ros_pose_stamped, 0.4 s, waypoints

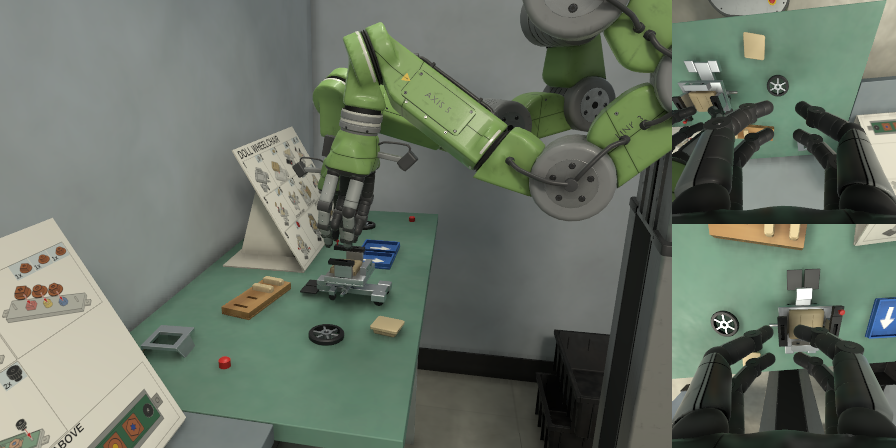R 426 40 933, 0 0 -100, 4 -100 0, 22, tips 18 -19 147, 18 19 146, -18 19 147, -18 -19 147. L 375 182 999, 17 3 -99, -1 100 3, 23, tips 19 20 147, 18 -20 147, -18 -20 147, -18 19 146. Base. Camera 119 918 1245, 32 -90 -29, -94 -34 -1
right_pose: {position: {x: 0.4261, y: 0.0399, z: 0.9330}, orientation: {x: -1.000, y: -0.021, z: 0.000, w: 0.002}}
right_gripper: {position: 0.0217}
right_thumb: {thumb_x: 0.0184, thumb_y: -0.0189, thumb_z: 0.1467}
right_index: {index_x: 0.0184, index_y: 0.0188, index_z: 0.1462}
right_middle: {middle_x: -0.0184, middle_y: 0.0190, middle_z: 0.1469}
right_ring: {ring_x: -0.0184, ring_y: -0.0189, ring_z: 0.1466}
left_pose: {position: {x: 0.3747, y: 0.1822, z: 0.9988}, orientation: {x: -0.005, y: 0.996, z: 0.015, w: 0.083}}
left_gripper: {position: 0.0234}
left_thumb: {thumb_x: 0.0186, thumb_y: 0.0196, thumb_z: 0.1466}
left_index: {index_x: 0.0184, index_y: -0.0198, index_z: 0.1466}
left_middle: {middle_x: -0.0184, middle_y: -0.0197, middle_z: 0.1471}
left_ring: {ring_x: -0.0184, ring_y: 0.0193, ring_z: 0.1461}
base: {forward: 0.0000, left: 0.0000, turn_left: 0.000}

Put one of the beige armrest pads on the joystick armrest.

right_pose: {position: {x: 0.4257, y: 0.0396, z: 0.9377}, orientation: {x: -1.000, y: -0.021, z: 0.001, w: 0.001}}
right_gripper: {position: 0.0219}
right_thumb: {thumb_x: 0.0184, thumb_y: -0.0184, thumb_z: 0.1464}
right_index: {index_x: 0.0184, index_y: 0.0187, index_z: 0.1462}
right_middle: {middle_x: -0.0184, middle_y: 0.0194, middle_z: 0.1470}
right_ring: {ring_x: -0.0184, ring_y: -0.0192, ring_z: 0.1467}
left_pose: {position: {x: 0.3745, y: 0.1820, z: 0.9989}, orientation: {x: -0.005, y: 0.996, z: 0.014, w: 0.083}}
left_gripper: {position: 0.0238}
left_thumb: {thumb_x: 0.0185, thumb_y: 0.0196, thumb_z: 0.1467}
left_index: {index_x: 0.0184, index_y: -0.0201, index_z: 0.1469}
left_middle: {middle_x: -0.0184, middle_y: -0.0196, middle_z: 0.1471}
